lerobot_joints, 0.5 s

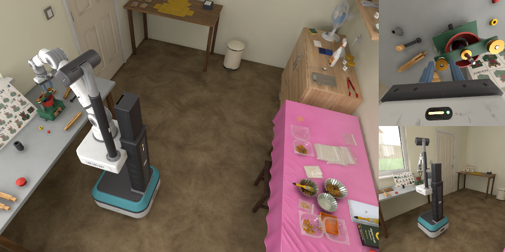R joints 20 35 91 0 55 -5, 607 -198 195, 0 0 -100, 26 96 0, 37. Torso joints 486. Base. Camera -667 831 1441, 12 -63 -77, -96 -27 7
{"j1.pos": 19.9, "j2.pos": 34.8, "j3.pos": 90.6, "j4.pos": 0.0, "j5.pos": 54.8, "j6.pos": -4.6, "grip.pos": 34, "t1.pos": 486.0, "forward.pos": 0.0, "left.pos": 0.0, "turn_left.pos": 0.0}

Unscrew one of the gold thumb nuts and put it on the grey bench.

{"j1.pos": 19.8, "j2.pos": 34.8, "j3.pos": 90.8, "j4.pos": -0.4, "j5.pos": 54.8, "j6.pos": 56.2, "grip.pos": 34, "t1.pos": 486.0, "forward.pos": 0.1, "left.pos": 0.0, "turn_left.pos": 0.0}
